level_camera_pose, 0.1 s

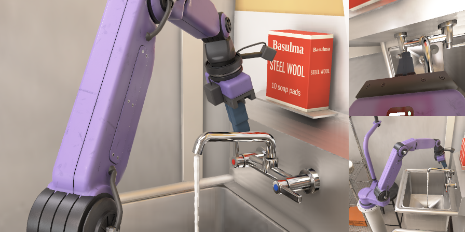R 129 260 924, 28 93 25, 40 12 -91, 0. Camera 1361, 0 25 97, 100 1 0
R532565481528593525540512409000

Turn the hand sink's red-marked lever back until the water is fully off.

R532570482528593526540513409000
